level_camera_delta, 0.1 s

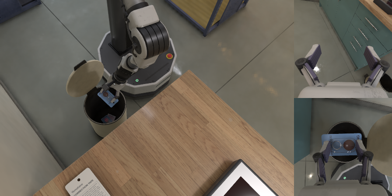R -127 1022 477, -44 86 -25, -75 -19 64, 57. L 638 631 749, 13 32 -94, -94 -28 -22, 96. Camera 1593, 6 91 41, 100 -6 0

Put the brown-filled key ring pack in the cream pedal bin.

R479548514499497499498 L500500500500500500500
